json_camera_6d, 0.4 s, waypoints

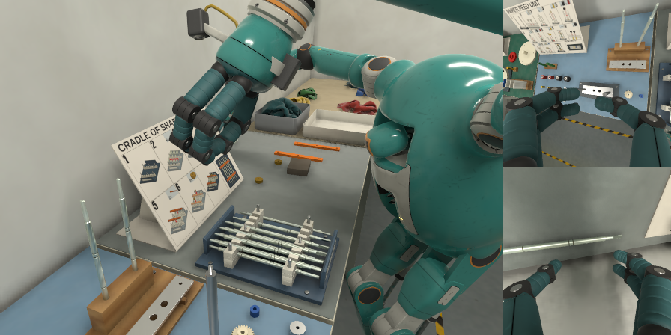R -141 -108 1357, -31 92 23, -31 13 -94, 77, tips 0 -47 146, 12 46 147, -12 46 147. L -53 -11 351, -49 84 22, 30 -7 95, 19, tips 0 18 129, 12 -17 131, -12 -17 130. Base. Camera 554, 1 -90 -43
{"right": {"position": [-0.141, -0.108, 1.357], "rotation": [0.899, 0.366, -0.239, -0.305, 0.134, -0.943], "gripper": 0.077, "thumb": [0.000, -0.047, 0.146], "index": [0.012, 0.046, 0.147], "middle": [-0.012, 0.046, 0.147]}, "left": {"position": [-0.053, -0.011, 0.351], "rotation": [-0.817, -0.536, 0.214, 0.297, -0.072, 0.952], "gripper": 0.019, "thumb": [0.000, 0.018, 0.129], "index": [0.012, -0.017, 0.131], "middle": [-0.012, -0.017, 0.130]}, "base": [0.000, 0.000, 0.000]}

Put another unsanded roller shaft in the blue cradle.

{"right": {"position": [-0.138, -0.083, 1.365], "rotation": [0.899, 0.370, -0.233, -0.300, 0.135, -0.944], "gripper": 0.076, "thumb": [0.000, -0.047, 0.145], "index": [0.012, 0.046, 0.147], "middle": [-0.012, 0.046, 0.147]}, "left": {"position": [-0.052, -0.011, 0.352], "rotation": [-0.817, -0.536, 0.215, 0.297, -0.072, 0.952], "gripper": 0.018, "thumb": [0.000, 0.019, 0.129], "index": [0.012, -0.017, 0.131], "middle": [-0.012, -0.017, 0.130]}, "base": [0.000, 0.000, 0.000]}
